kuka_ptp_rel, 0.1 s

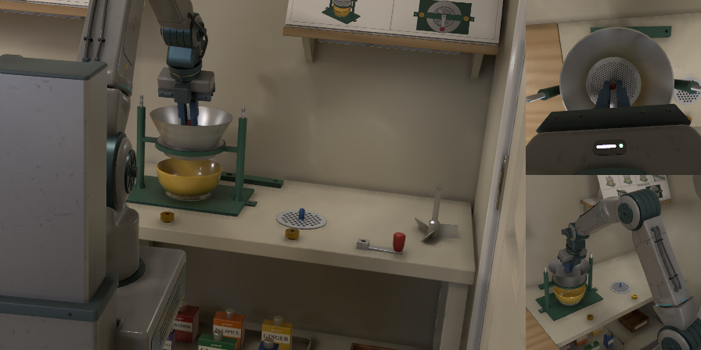R joints -1 28 -7 99 6 33 -4, 647 -49 987, 34 -4 -94, -9 -100 1, 11. Torso joints 512. Camera -1149 -338 1468, 95 7 -31, 9 -99 6

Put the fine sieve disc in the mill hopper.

PTP_REL {A1 0.43, A2 0.31, A3 0.33, A4 0.89, A5 0.33, A6 -1.56, A7 -0.47}
GRIP(0.2)
